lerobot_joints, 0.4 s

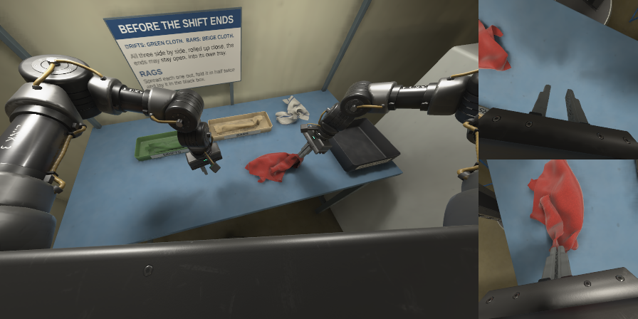R joints 96 46 -123 99 -49 13 42, 499 -296 97, -6 30 -95, 98 19 0, 2. L joints 91 16 -107 114 -71 -7 27, 430 94 120, 1 -6 -100, -35 94 -6, 30. Torso joints 837. Base. Head -3 57. Camera 120 -3 670, 54 -3 -84, -5 -100 0
{"right_j1.pos": 95.9, "right_j2.pos": 45.6, "right_j3.pos": -123.4, "right_j4.pos": 98.9, "right_j5.pos": -48.8, "right_j6.pos": 13.3, "right_j7.pos": 42.3, "right_grip.pos": 2, "left_j1.pos": 90.7, "left_j2.pos": 16.1, "left_j3.pos": -106.5, "left_j4.pos": 114.4, "left_j5.pos": -71.2, "left_j6.pos": -7.0, "left_j7.pos": 27.3, "left_grip.pos": 27, "t1.pos": 837.4, "forward.pos": 0.0, "left.pos": 0.0, "turn_left.pos": 0.0, "pan.pos": -2.9, "tilt.pos": 57.4}

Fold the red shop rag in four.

{"right_j1.pos": 91.0, "right_j2.pos": 45.7, "right_j3.pos": -123.9, "right_j4.pos": 93.4, "right_j5.pos": -46.2, "right_j6.pos": 13.1, "right_j7.pos": 37.2, "right_grip.pos": 0, "left_j1.pos": 89.6, "left_j2.pos": 11.5, "left_j3.pos": -107.5, "left_j4.pos": 109.3, "left_j5.pos": -70.8, "left_j6.pos": -7.0, "left_j7.pos": 20.4, "left_grip.pos": 27, "t1.pos": 837.5, "forward.pos": 0.0, "left.pos": 0.0, "turn_left.pos": 0.0, "pan.pos": -3.0, "tilt.pos": 57.4}
